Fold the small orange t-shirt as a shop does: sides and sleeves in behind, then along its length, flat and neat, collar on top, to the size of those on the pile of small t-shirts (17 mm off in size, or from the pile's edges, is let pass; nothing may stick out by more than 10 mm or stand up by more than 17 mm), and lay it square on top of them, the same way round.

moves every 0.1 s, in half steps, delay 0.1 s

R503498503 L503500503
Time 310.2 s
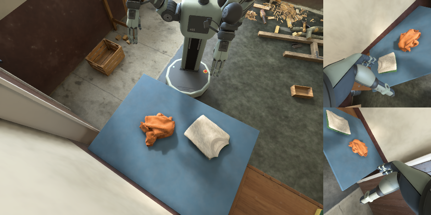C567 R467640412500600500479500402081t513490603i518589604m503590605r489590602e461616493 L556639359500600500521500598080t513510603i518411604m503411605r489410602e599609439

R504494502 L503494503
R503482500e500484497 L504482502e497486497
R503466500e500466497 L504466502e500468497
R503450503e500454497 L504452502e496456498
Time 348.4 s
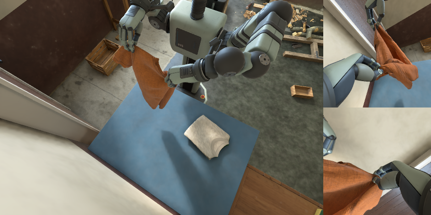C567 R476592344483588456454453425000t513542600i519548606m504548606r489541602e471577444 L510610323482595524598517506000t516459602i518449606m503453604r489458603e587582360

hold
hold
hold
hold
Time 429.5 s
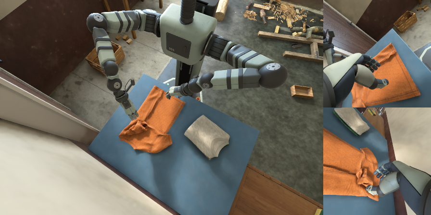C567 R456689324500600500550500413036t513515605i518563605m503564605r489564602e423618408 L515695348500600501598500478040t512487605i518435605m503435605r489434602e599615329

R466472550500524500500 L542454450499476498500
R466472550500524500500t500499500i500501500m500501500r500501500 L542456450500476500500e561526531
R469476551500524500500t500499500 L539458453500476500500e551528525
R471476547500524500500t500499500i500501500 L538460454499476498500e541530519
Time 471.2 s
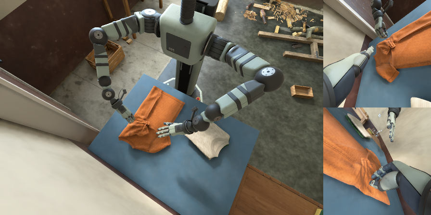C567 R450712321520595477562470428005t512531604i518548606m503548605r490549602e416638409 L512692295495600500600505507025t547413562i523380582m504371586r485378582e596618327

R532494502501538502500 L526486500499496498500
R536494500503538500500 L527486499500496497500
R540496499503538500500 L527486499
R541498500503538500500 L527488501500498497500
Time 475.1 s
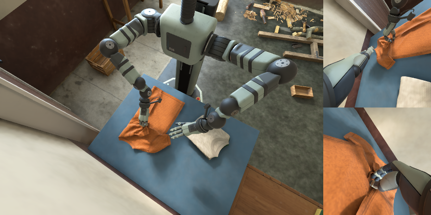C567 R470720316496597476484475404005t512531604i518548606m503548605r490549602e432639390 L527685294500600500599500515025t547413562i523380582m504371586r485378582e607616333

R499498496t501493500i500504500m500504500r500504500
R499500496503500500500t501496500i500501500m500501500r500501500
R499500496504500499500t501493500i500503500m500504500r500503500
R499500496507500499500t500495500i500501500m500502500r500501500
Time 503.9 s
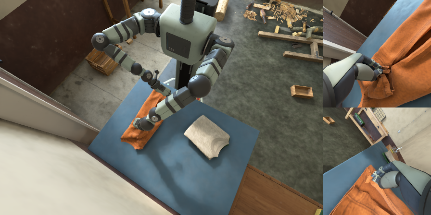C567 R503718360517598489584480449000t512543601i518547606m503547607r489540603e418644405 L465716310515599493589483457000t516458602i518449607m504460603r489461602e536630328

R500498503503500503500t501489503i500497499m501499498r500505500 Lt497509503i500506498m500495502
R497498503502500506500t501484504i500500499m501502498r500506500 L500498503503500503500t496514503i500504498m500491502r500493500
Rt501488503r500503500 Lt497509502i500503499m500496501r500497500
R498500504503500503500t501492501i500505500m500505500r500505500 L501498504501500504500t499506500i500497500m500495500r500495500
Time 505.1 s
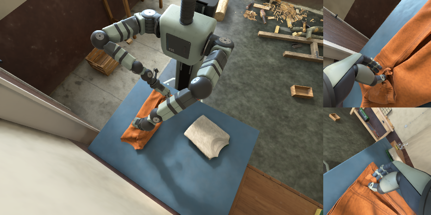C567 R500718362508600495585491448020t513523604i518556605m504556605r489556602e420639404 L464716311510599495589489456017t512475604i517446605m503446605r489445602e537631327

R491500508 L501496502503500503500t500501500i500499500m500499500r500499500
R489500509 L501494502t500504500i500496500m500496500r500496500
R488498510500500503500t500499500m500500501 L501490502500500503500t500502500i500499500m500499500r500499500
R486498511t500499500i500501500m500500501r500501500 L500488503t500504500i500497500m500497500r500497500
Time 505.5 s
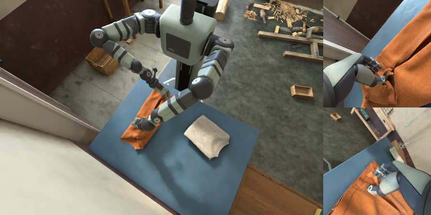C567 R498718364507600496585492448035t513516604i518563605m504563605r489563603e419638405 L464715311508600496589491456023t512478604i518442605m503442605r489442602e538631326

R486498511501500502500 L501486502503500503500t500502500i500499500m500499500r500499500
R484500513501500502500 L501486502t500503500i500497500m500498500r500498500
R484500513 L501486502501500504500t500501500i500498500
R484500513501500502500 L501484502t500502500i500498500m500498500r500498500
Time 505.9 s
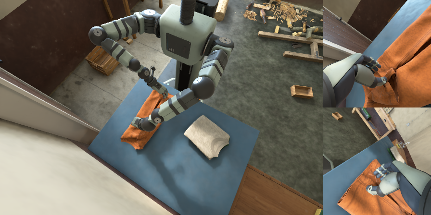C567 R495718366505600497585494448035t513515604i518563605m504563606r489564603e417637408 L463713311506600498590493456028t512481604i518440605m503440605r489440602e539630326

R486498511501500502500 L503484500501500502500
R483490508501504502500 L503482497503500503500i500499500m500498500r500498500
R482482507500510500500 L503482495t500502500i500499500
R481470505500512500500 L507480492501500504500i500499500
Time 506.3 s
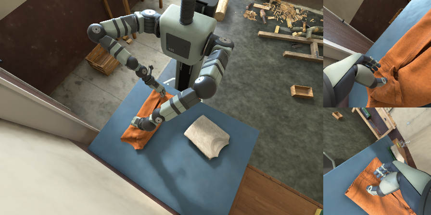C567 R491717368505600497584495446035t513515604i518563605m504563606r489564603e415636412 L463710310504600499590496456031t512483604i518438605m503438605r489438603e541629325

R480460504500512500500e490478532 L508478491i500499500m500499500r500499500
R479452499500512500500e491474533 L510478490503500503500i500499500e512502493
R480452498500512500500e492472532 L511478488503500503500t501501500i500499500m500499500r500499500
R483456498501512502500e496476527 L510484490503500503500
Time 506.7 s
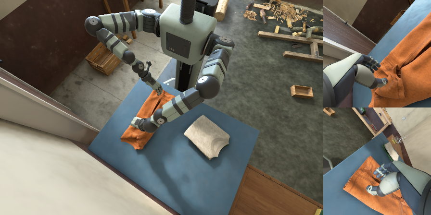C567 R486709368505600497579494439035t513515604i518563605m504563606r489564603e413631419 L464705308502600500590498456034t512484604i518437605m503437605r489437603e543627325

R486464498501512502500e498478522 L508484491501500504500
R493480501 L505490496
R498490501
hold
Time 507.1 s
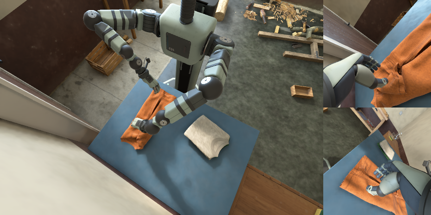C567 R483703368504600497575495434035t513515604i518563605m504563606r489564603e413627424 L466703307500600500590500456035t513485604i518437605m503437605r489436603e546627324

hold
hold
hold
R500500487501500502500 L512498496t500498500i500501500r500501500
R497498474504502505500 L524496488t500492499i500504500m500502500r500502500
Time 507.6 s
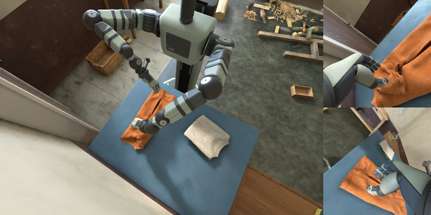C567 R483702368504600497575495434035t513515604i518563605m504563606r489564603e413626424 L465703307500600500590500456035t513485604i518437605m503437605r489436603e545627324

R494498461505502506500 L533494481t500498500i500502500
R494496451505502506500 L538494477t500491498i500505499m500503499r500503500
R493496447504502505500 L543494473t500501500i500501500m500501500
R490496444502502506500 L547494472t500500501i500502501m500503501r500503500
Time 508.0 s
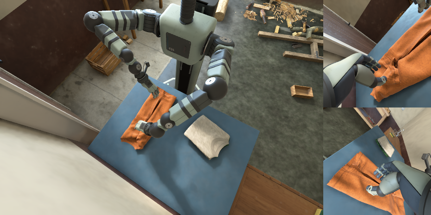C567 R482702359500600501574500433035t513515604i518563605m504563606r489564603e416624418 L472702302500600500590500456025t513478603i518441605m503439604r489439602e550626322

R488498440503502507500 L547492472t500495499i500503499m500502500
R490496436505500506500 L549492471t500501501i500501500m500501500r500502500
R490496436504500505500 L547494472t500500501i500501500m500502500
R490498436504502505500 L546494471t500495499i500503500m500502500r500502500
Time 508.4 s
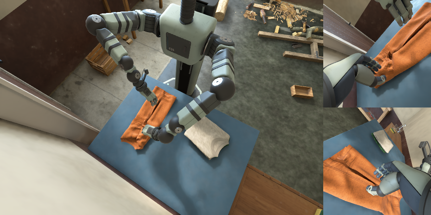C567 R479701346496600504574505433035t513515604i518563605m504563606r489564603e421622409 L482701296500600501590501456023t513477604i518443605m503441605r489442602e556625321

R492498439505502506500e532506454 L540496476t500499500i500500501m500501500
R493498444505502506500 L535496480t500499500i500502500m500503500r500503500
R494500445502502506500 L530498483t500494499i500503499
R496504444502502506500 L527498483t501484495i500509497m500505498r500503500
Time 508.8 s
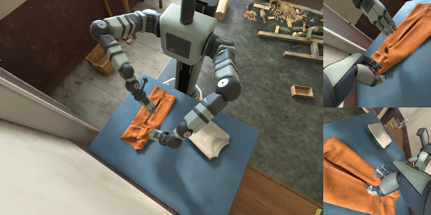C567 R477701333493599508572511432035t513515604i518563605m504563606r489564603e427622400 L490700290500600500590501456019t513476604i518444605m503444605r489444602e561624320

R498508443505502506500 L526502484t500500501i500502500m500502500
R499512442505502506500 L526502484t500499500i500501500m500501500r500502500
R501514440505502506500 L524504486t501491496i500505498m500504499
R500518443502500506500 L523504487t500502501i500500501m500501501r500502500
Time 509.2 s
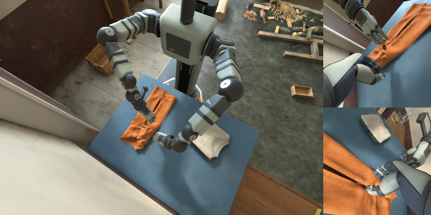C567 R477704321489599511571516431035t513515604i518563605m504563606r489564603e436623391 L495701287500600501590501456008t513469603i518449604m503447605r489447602e563625320

R500518443502500506500 L521504488t500504501i500497501m500499500
R500518446504502505500 L520502489t500496499i500502500m500501500r500503500
R501516450505502506500 L517502492t499503501i500500501m500502500
R500516456503502507500 L517504492t500499500i500501500m500501500r500503500
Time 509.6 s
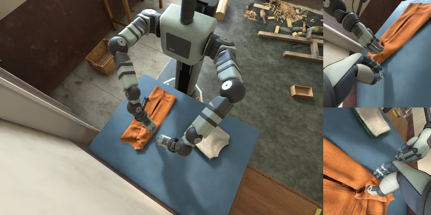C567 R477708309486598515570521431035t513515604i518563605m504563606r489564603e448628381 L499702283500600501590501456003t513466602i518451604m503448604r489449603e565626319

R501512463502502506500 L512504493t501489496i500506498m500504499
R501510473504502505500 L509502495t500502501i500502500m500502500
R500504487 L504498499t500499500i500502500m500501500
R499500498 Lt501495498i499505498m500502499
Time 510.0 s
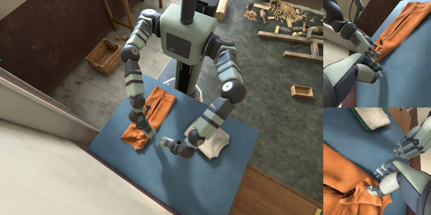C567 R478711301482597519568526431035t513515604i518563605m504563606r489564603e461635375 L502703281500600501590501456000t513464602i518453604m503451604r489452602e566627319

Lt500504502i500498501m500499501
L499498506t501494498i500504499m500502500
Lt500499500i500501500m500500501
Lt500503501i500499500m500499500
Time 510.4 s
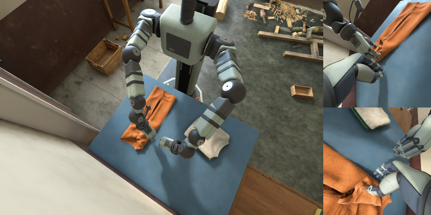C567 R477711301482597519568526431035t513515604i518563605m504563606r489564603e462635374 L502703282500600501590500456000t513463603i518454604m503452605r489452602e566626319

L500498503t499506502i500498501m500500501
hold
R498498507 L497498505t500503501
hold
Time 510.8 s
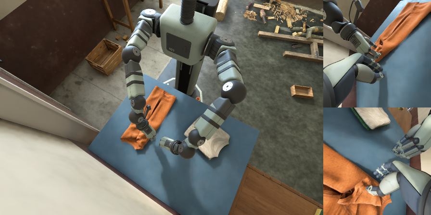C567 R477711301482597519568526431035t513515604i518563605m504563606r489564603e462635374 L502703281500600501590500456003t512468604i518452605m503452606r489452602e566627319

R498498507 L497498505
hold
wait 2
R499502506
R501508504
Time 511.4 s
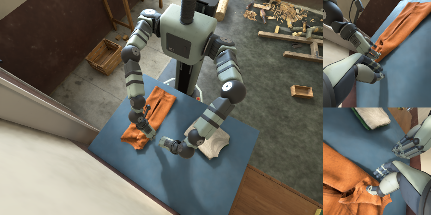C567 R477711301482597519568526431035t513515604i518563605m504563606r489564603e461635374 L501703282500600501590500456004t513469605i518452605m503452606r489452602e566627319

R501514504
R501516504
R498516504
R500514503
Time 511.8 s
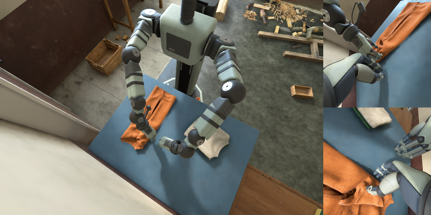C567 R477713301482597519568526431035t513515604i518563605m504563606r489564603e462637374 L501703282500600501590500456004t513469605i518452605m503452606r489452602e566627319

R501510504
R501508504t500502500i500499500m500498499r500498500
R499504506t500504500i500498500r500496500
Rt501511498i499494499m500496499r500494500
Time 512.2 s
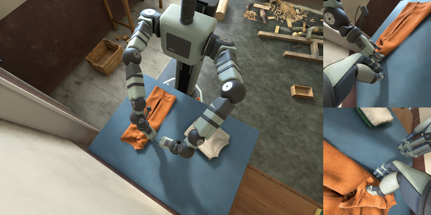C567 R477716301482597519568526431035t513516604i518563605m504563606r489563603e462638374 L501703282500600501590500456004t513469605i518452605m503452606r489452602e566626319

R498498507t500502500i500498500m500497500r500498500
R497498505499500498500t500502500i500499500m500499500r500498500
R495498507t501513497i500492499m500496499r500497500
Rt503529489i499483495m500492497r500496500
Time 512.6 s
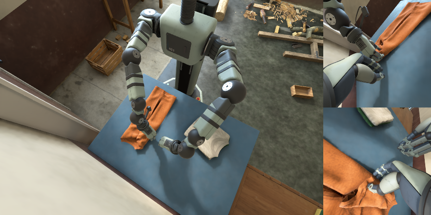C567 R477716301482597518568526431026t513521604i518560605m504559605r489559603e461638374 L501703282500600501590500456004t513469605i518452605m503452606r489452602e566626319

R496498508497500500500t504534483i499479493m500489497r500496500
Rt503524487i500484494m500490497r500496500
R496498508499500498500i500485494m500493498r500496500
R496498508t503519489i499483493m500493498r500495500
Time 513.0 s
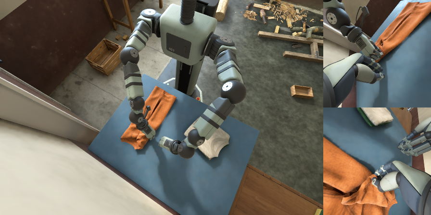C567 R476716302483597517568524431000t514540599i517551603m503550602r489554603e459638375 L501703282500600501590500456004t513469605i518452605m503452606r489452602e566626319

R495498507t503520488i498481492m500492498r500496500
R495498507499500498500t503520488r500496500
R496498508t504521487i500479491m501492497
Rt503522486m501491497r500497499
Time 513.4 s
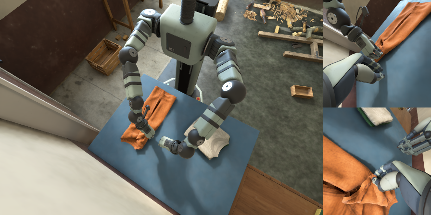C567 R476716302483597517568524431000t514541599i518551604m503549603r489549603e458637375 L501703282500600501590500456004t513469605i518452605m503452606r489452602e566627319

R497498505
R497498505497500500500t502523486i496479491
R497498505t502524485m501490496r500499500
R498496507499500498500r501498500
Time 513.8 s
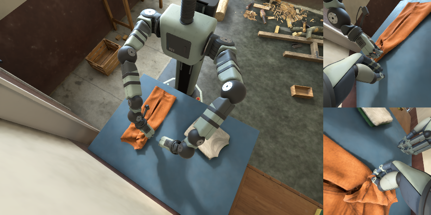C567 R475716303484597516568523431000t515540600i520550605m503549604r489546602e456637376 L501703282500600501590500456004t513469605i518452605m503452606r489452602e566627319

R499494506497500497500t503525484i497477489m500489495
R498494504r500498500
hold
Rt503526483
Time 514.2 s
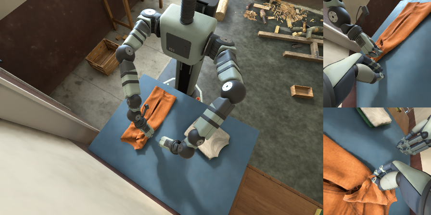C567 R475715303485598515569521430000t514540601i519550605m502548604r490544602e454636377 L501703282500600501590500456004t513469605i518452605m503452606r489452602e566627319

Rr500499500
hold
R501498504i497476489
R499494506m502489495 L495498507
R498488504 L488500510
R497486505499500498500t504527482i498476488r500499500 L483502514501500502500
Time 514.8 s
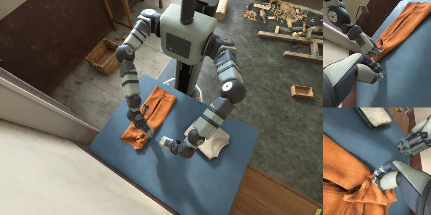C567 R475715303485598515569521431000t514540601i519550606m502547604r489543602e454636377 L501703282500600501590500456004t513469605i518452605m503452606r489452602e566626319

R495484507497498497500m502489495 L481502515
R491484508497498497500i498475488 L480502516500500503500
R486482508496498495500 L475502517
R482484512495496494500 L472504520
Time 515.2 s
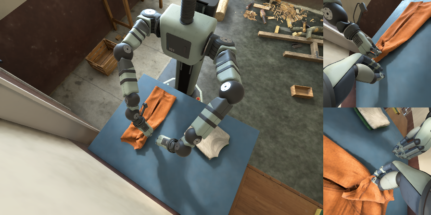C567 R474712304486598513570519431000t514540601i517550606m502547605r489542602e452634378 L497704284499600501590502456004t513469605i518452605m503452606r489452602e564627319

R479484515494494492500 L471504521501500502500
R474488516492494491500t504528481r500499500 L471504521
R473490517492494491500e459510520 L472504520501500502500
R471492518491494489500 L471504518
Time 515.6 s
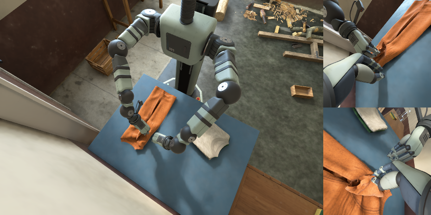C567 R470709305491599509573513433000t514540601i518550606m503546605r489542602e445632382 L491705288498600502590503456004t513469605i518452605m503452606r489452602e562628319

R467496519490494488500m502489494 L469506519500500503500
R464500519490492488500 L472508520
R467504519490492488500 L474508519501500502500
R470508517491492489500 L475506517501500502500e483522498
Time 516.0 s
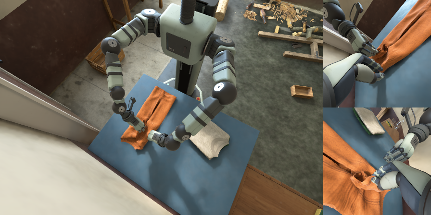C567 R463708308499600502577502436000t515540601i518550606m505547605r489541602e436634387 L485707291496600502590504456004t513469605i518452605m503452606r489452602e558629319

R473512517491494489500 L477506516
R474512516492494491500 L480508516500500503500
R479514515494494492500 L480510516500500503500
R482516512495496494500 L478512518
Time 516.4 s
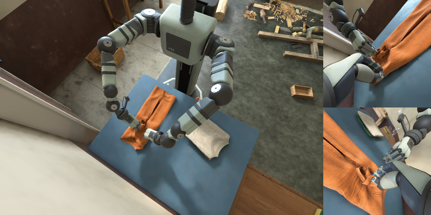C567 R458711311507600496579492440000t515540601i518550606m506547605r489541602e430638392 L480708294495600503590505456004t513469605i518452605m503452606r489452602e556632319

R486516508496496495500 L479514515501500502500
R491516508497498497500 L480516514503500503500
R494514505497498497500 L482516512
R498510504 L488516510500500503500
